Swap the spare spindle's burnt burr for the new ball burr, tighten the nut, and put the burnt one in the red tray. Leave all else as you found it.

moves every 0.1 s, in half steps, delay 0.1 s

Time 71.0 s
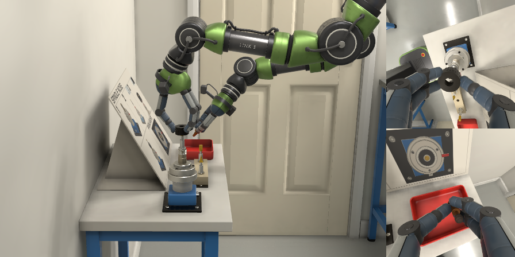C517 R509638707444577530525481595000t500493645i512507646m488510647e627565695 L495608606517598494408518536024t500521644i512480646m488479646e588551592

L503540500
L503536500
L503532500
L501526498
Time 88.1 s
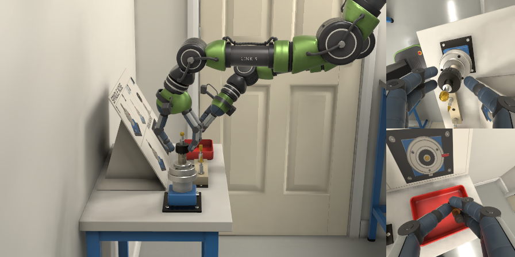C517 R509638707444577530525481595000t500493645i512507646m488510647e627565695 L495620606517598495406518530040t500529645i512472647m488472646e588551592

Lt500492500i500508500m500508500
Lt500497500i500503500m500502500
L503498500499502502500t500486496i500511497m500511497
Lt500496500i500505500m500505500
L504498498500504500500t500502501
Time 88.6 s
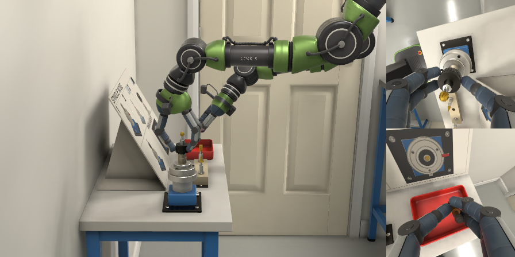C517 R509638707444577530525481595000t500493645i512507646m488510647e627565695 L495620606517598495406518530030t500524645i512477646m488477646e588551592

L504498498500506500500t500490497i500507498m500507498
L503498500500518500500t500476489i500518493m500518493
L503500500500536500500t500465481i500525488m500525488
L504498501500562500500t500467483m500524490
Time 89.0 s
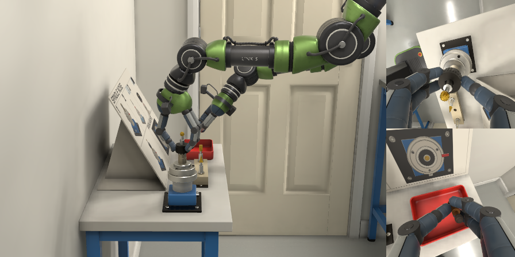C517 R509638707444577530525481595000t500493645i512507646m488510647e627565695 L495620606516598494407517532027t500523645i512480646m488480646e588552592

L506498502500586500500i500525489m500525489
L507496501500612500500
L507498501500630500500
L507498501501640498500
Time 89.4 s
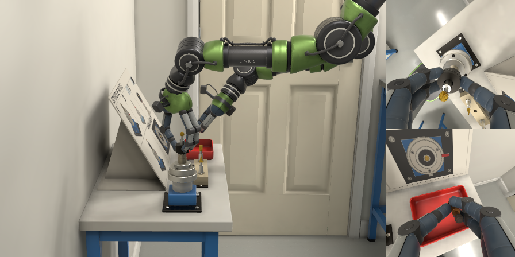C517 R509638707444577530525481595000t500493645i512507646m488510647e627565695 L495620606512598487431518570023t500521643i512481645m488480646e586551591

L508498499503644500500
L507498498503646500500
L508498496501646498500
L508498496501646498500
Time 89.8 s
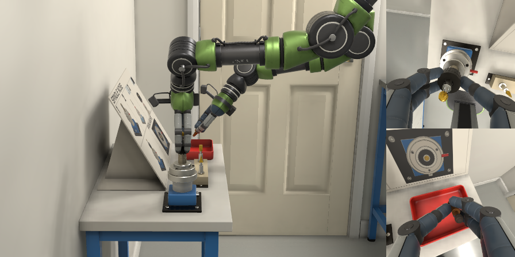C517 R509638707444577530525481595000t500493645i512507646m488510647e627565695 L496621606501598482494518598023t500521643i512481645m488480645e581547591

L507496495500646497500
L507496495500646497500
L505496494498646499500
L505498494500646500500
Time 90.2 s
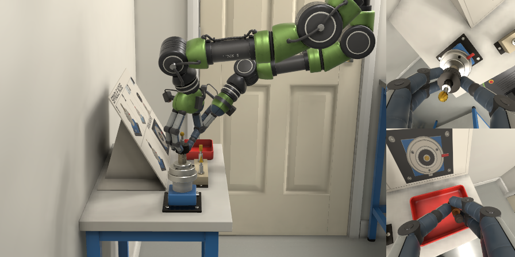C517 R509638707444577530525481595000t500493645i512507646m488510647e627565695 L496621606486598489577518561023t500521643i512481645m488480646e574542592

L504496493498646499500
L502496494498646499500
L501498493498646499500
L499498494497646500500
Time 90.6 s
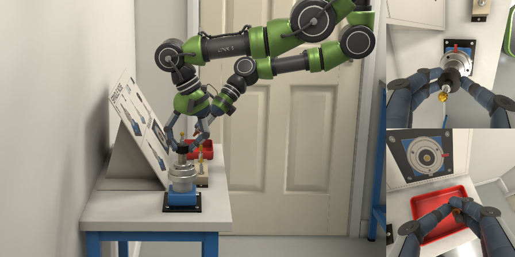C517 R509638707444577530525481595000t500493645i512507646m488510647e627565695 L496621605482598504597518482023t500521643i512481645m488480646e572539595

L499496494497646500500
L498498496499646502500
L498498496499646502500
L498498499499646502500
